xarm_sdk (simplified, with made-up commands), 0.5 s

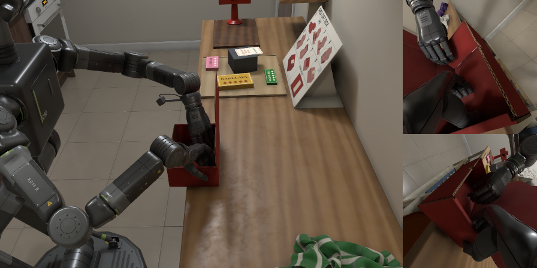R 544 -113 904, 50 0 -87, 6 100 4, 23, tips 13 28 122, 21 66 123, 5 65 123, -12 72 122, -27 75 109. L 532 57 881, 21 9 -97, -11 99 6, 41, tips 14 -17 125, 21 -72 125, 3 -73 126, -12 -74 122, -28 -76 109. Base. Camera 583 -1080 1746, -3 81 -58, 100 0 -5
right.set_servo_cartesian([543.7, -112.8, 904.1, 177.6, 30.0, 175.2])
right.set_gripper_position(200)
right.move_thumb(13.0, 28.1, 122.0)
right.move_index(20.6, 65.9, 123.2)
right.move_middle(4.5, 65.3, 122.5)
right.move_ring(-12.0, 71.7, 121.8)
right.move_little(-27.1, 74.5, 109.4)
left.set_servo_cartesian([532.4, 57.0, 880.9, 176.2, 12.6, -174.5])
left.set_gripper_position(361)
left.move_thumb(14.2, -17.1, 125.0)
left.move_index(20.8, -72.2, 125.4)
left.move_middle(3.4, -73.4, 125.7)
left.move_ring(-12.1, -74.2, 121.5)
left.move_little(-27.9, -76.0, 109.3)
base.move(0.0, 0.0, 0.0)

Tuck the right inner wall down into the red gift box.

right.set_servo_cartesian([541.5, -111.5, 893.9, 176.0, 33.3, 174.8])
right.set_gripper_position(14)
right.move_thumb(19.6, 62.8, 107.6)
right.move_index(20.5, 54.5, 120.3)
right.move_middle(4.5, 58.6, 121.7)
right.move_ring(-12.0, 67.2, 121.8)
right.move_little(-27.1, 69.4, 109.4)
left.set_servo_cartesian([530.5, 56.8, 865.9, 175.0, 12.1, -174.9])
left.set_gripper_position(462)
left.move_thumb(14.8, -19.8, 123.9)
left.move_index(23.8, -98.9, 124.4)
left.move_middle(3.4, -73.5, 125.7)
left.move_ring(-12.1, -73.9, 121.5)
left.move_little(-28.0, -76.1, 109.3)
base.move(0.0, 0.0, 0.1)
